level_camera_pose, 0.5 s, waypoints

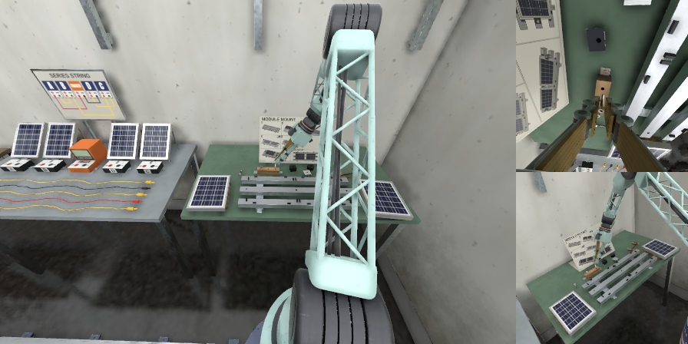R 125 681 923, -52 85 0, -1 -1 -100, 12. Base. Camera 1605, 0 64 76, 100 0 0
R531670481448585500499499400012 B500500500

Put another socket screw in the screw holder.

R532674481446584502497500400009
